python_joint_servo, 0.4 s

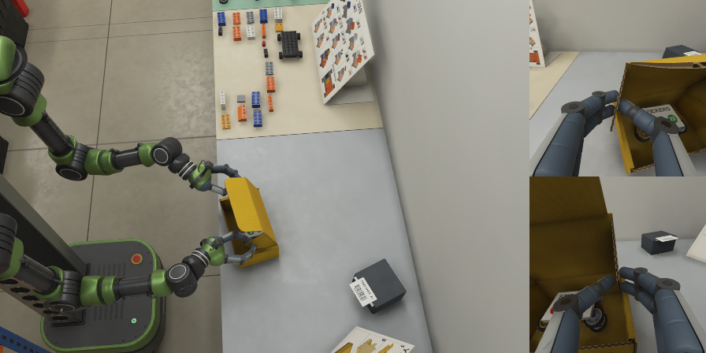R joints 1 1 100 69 -56 30, 668 -115 931, 95 18 -24, 19 -98 -1, 6, tips 0 -12 144, 12 10 145, -12 11 146. L joints -10 -1 116 38 -56 66, 635 92 962, 91 1 -42, -3 -100 -8, 0, tips 0 7 143, 12 -6 145, -12 -9 145. Torso joints 590. Base. Camera 704 -713 2419, 1 49 -87, 100 -7 -3
right.servo_j([0.010, 0.016, 1.747, 1.212, -0.982, 0.526])
right.gripper.move(0.006)
right.move_thumb(0.000, -0.012, 0.144)
right.move_index(0.012, 0.010, 0.145)
right.move_middle(-0.012, 0.011, 0.146)
left.servo_j([-0.170, -0.022, 2.017, 0.658, -0.983, 1.154])
left.gripper.move(0.000)
left.move_thumb(0.000, 0.007, 0.143)
left.move_index(0.012, -0.006, 0.145)
left.move_middle(-0.012, -0.009, 0.145)
torso.move(0.590)
base.move(0.000, 0.000, 0.000)

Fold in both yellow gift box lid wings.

right.servo_j([0.020, 0.110, 1.842, 1.008, -1.195, 0.875])
right.gripper.move(0.004)
right.move_thumb(0.000, -0.011, 0.144)
right.move_index(0.012, 0.009, 0.144)
left.servo_j([-0.169, -0.025, 2.016, 0.659, -0.985, 1.154])
left.move_thumb(0.000, -0.008, 0.135)
left.move_index(0.012, 0.008, 0.138)
left.move_middle(-0.012, 0.004, 0.139)
